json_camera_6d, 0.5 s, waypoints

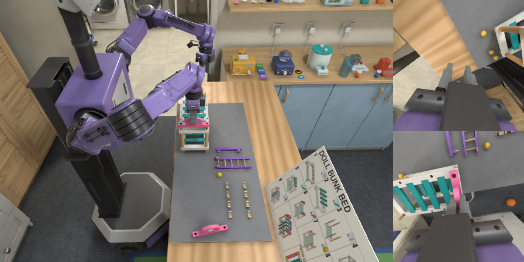R -11 -49 1020, 1 69 72, 0 72 -69, 11. L 45 -306 1306, 1 69 72, -66 55 -52, 30. Base. Camera 926, -1 -69 -72
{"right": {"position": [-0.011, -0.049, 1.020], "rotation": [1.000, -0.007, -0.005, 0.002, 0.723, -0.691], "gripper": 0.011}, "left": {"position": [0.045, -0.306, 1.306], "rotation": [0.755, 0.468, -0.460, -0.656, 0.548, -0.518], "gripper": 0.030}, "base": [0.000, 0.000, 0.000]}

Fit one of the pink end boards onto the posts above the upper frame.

{"right": {"position": [-0.011, -0.039, 1.031], "rotation": [1.000, -0.018, 0.005, 0.017, 0.723, -0.690], "gripper": 0.000}, "left": {"position": [0.045, -0.306, 1.306], "rotation": [0.755, 0.468, -0.460, -0.656, 0.548, -0.518], "gripper": 0.030}, "base": [0.000, 0.000, -0.001]}
